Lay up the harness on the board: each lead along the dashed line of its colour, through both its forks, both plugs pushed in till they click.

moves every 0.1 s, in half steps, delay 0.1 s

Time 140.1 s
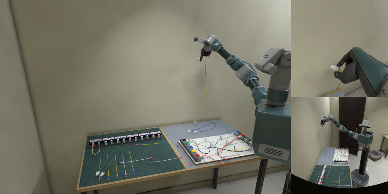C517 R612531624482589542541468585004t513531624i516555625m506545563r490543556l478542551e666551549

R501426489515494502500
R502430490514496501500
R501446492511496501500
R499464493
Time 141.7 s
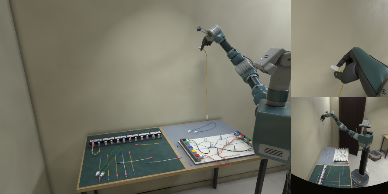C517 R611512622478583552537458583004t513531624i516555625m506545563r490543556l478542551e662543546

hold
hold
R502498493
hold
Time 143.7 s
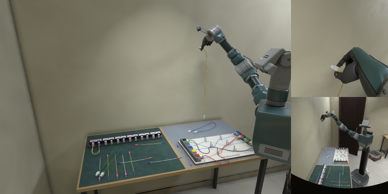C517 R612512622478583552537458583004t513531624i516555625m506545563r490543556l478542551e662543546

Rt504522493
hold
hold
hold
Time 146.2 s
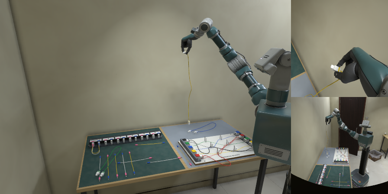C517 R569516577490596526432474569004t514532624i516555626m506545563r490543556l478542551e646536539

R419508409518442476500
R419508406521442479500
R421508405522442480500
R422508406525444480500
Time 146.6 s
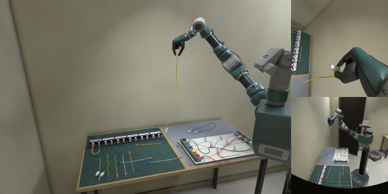C517 R552518560495593536407483533004t514532624i516555626m506545563r490543556l478542551e635534535

R423508408528444483500e450494464
R423508408529444485500e453494462
R428508409530446489500
R432512411530446489500
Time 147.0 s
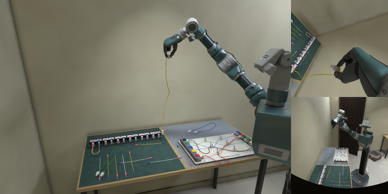C517 R535520542490586550401493492004t514532624i516555626m506545563r490543556l478542551e624533527

R451520423526448490500
R476528436520450490500
R513540457512456489500
R541554474505460485500
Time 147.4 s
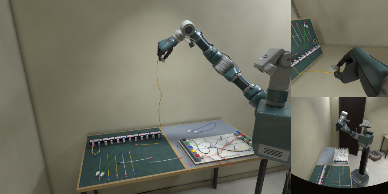C517 R524524526475577559412507454004t514532624i516555626m506545563r490543556l478542551e617535524

R571566493500466479500e540540561
R589574501496468474500e550544565
R603576505495472473500e558548566
R606574505493474474500
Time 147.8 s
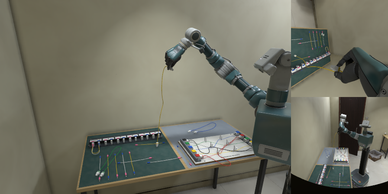C517 R538538524473580553427519434004t514532624i516555626m506545563r490543556l478542551e624543535

R607574506491476478500
R609572508491480481500
R611570508488484484500
R613568507487486485500e589560544
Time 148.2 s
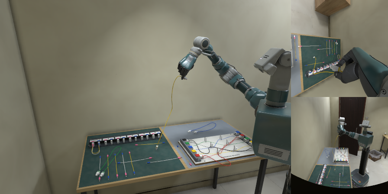C517 R560553526476586545442524422004t514532624i516555626m506545563r490543556l478542551e638554547

R611568508485486486500e596556536
R611568508485486486500
R610572509484486488500
R609574508485486489500
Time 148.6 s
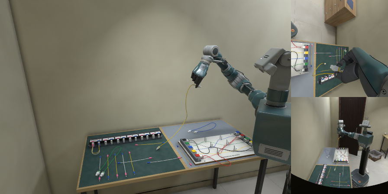C517 R582567527479592534453521414004t514532624i516555626m506545563r490543556l478542551e656566554

R606576508486486491500
R604578506486486491500
R602582506486486491500
R599584506486486491500
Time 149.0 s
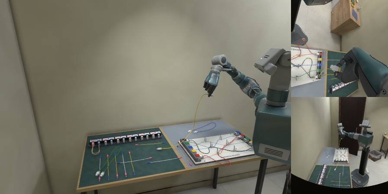C517 R603583529481595523463515408004t514532624i516555626m506545563r490543556l478542551e679578555

R594588507486484491500
R589592507486484491500
R583596506486482491500
R578598506486482494500
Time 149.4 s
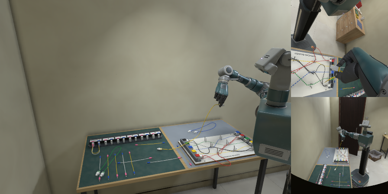C517 R622601530485598512474508404004t514532624i516555626m506545563r490543556l478542551e703583546

R576600505488480492500e572492449
R576600505488480492500e557494455
R576598505491478492500
R578594506493478493500
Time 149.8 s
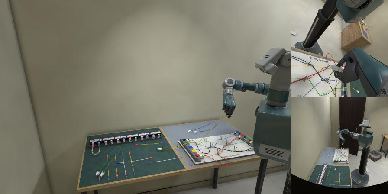C517 R638622531489599501488500401004t514532624i516555626m506545563r490543556l478542551e718582536

R582590505495478491500
R582588505498478491500
R582586505499478490500
R579586505501478492500
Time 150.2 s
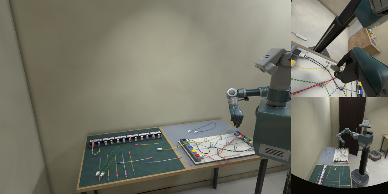C517 R655641532494600496504496400004t514532624i516555626m506545563r490543556l478542551e725579529

R571586504499482493500
R561586505500484494500
R549584504502486496500e495502507
R539582505501490499500e489510512
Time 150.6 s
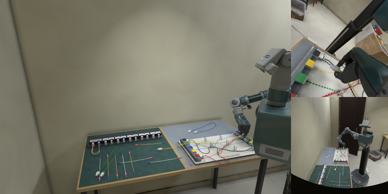C517 R669659533500600495516495401004t514532624i516555626m506545563r490543556l478542551e726576527

R525574504501494499500
R515560502
R507538499
R503522497
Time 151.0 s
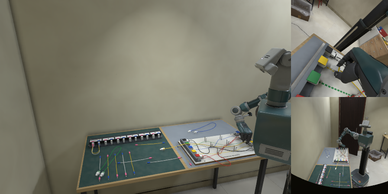C517 R674673534501600495520495402004t514532624i516555626m506545563r490543556l478542551e723578531

hold
R499502499
R499500499
hold
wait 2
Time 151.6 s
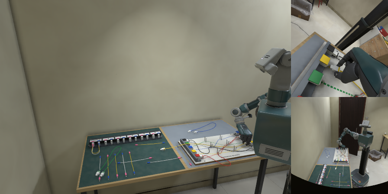C517 R674675534501600496520496402004t514532624i516555626m506545563r490543556l478542551e722579532

hold
R497498500t502521493
hold
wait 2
R505504493503514497500
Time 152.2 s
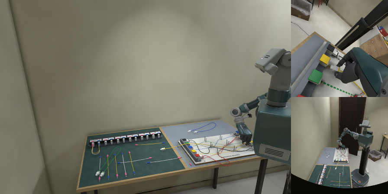C517 R674675535501600496520496402003t512532624i516555626m506545563r490543556l478542551e722579532

R509508489507526493500
R510508491507522496500
R507502496
R508500501t505521494
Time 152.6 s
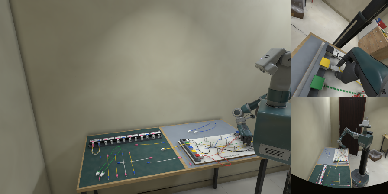C517 R675676534503600499508499400003t512532624i516555626m506545563r490543556l478542551e724578530

R510500502
R510500502500504500500
R508498501500506500500
R507498499500508497500
